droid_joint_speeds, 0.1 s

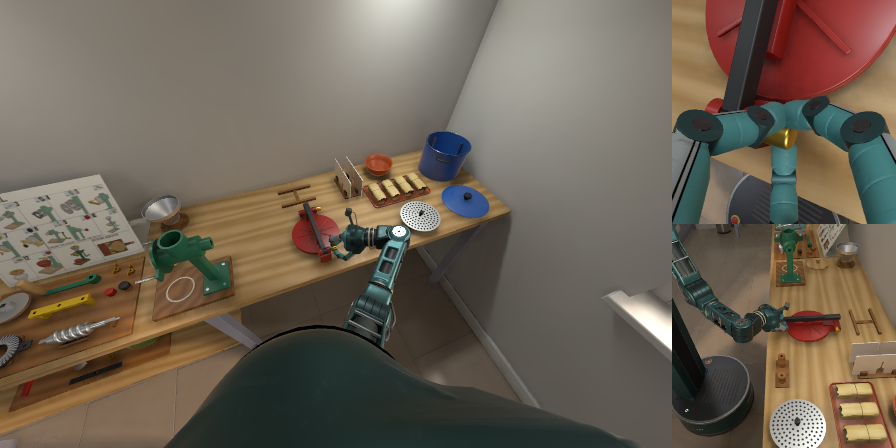R joints 39 29 65 80 -106 75, 540 -111 63, 41 52 -75, -11 -79 -61, 8, tips 0 -5 150, 5 3 150, -22 13 151. Torso joints 712. Base. Camera 104 -20 750, 60 -13 -79, -22 -98 0

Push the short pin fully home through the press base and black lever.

[-0.03, -0.03, 0.07, 0.01, 0.02, 0.05, 0.79, 0.000, 0.000, 0.000, 0.000, 0.000, 0.000, 0.000, 0.000, 0.000, 0.000, 0.000, 0.000, 0.00]
